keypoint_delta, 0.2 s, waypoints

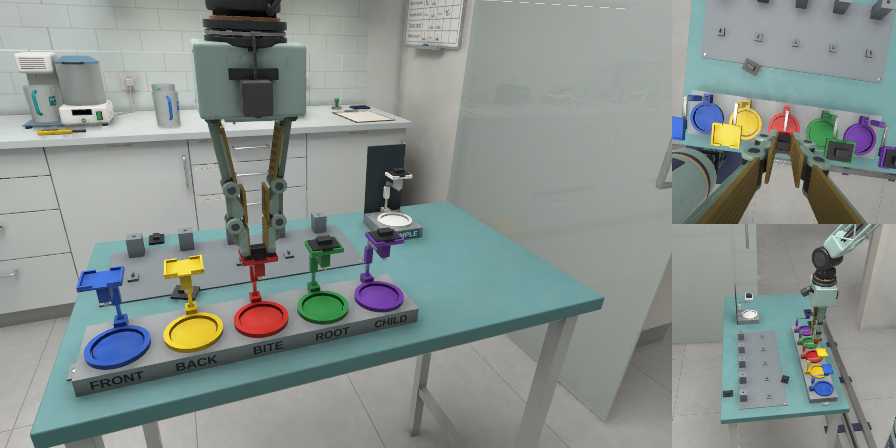R -102 247 513, -1 100 2, 94 0 34, 21. Base. Camera 411, 1 41 91, 100 -2 0

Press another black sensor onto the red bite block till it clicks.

R499493503508500501493500495 B500500500
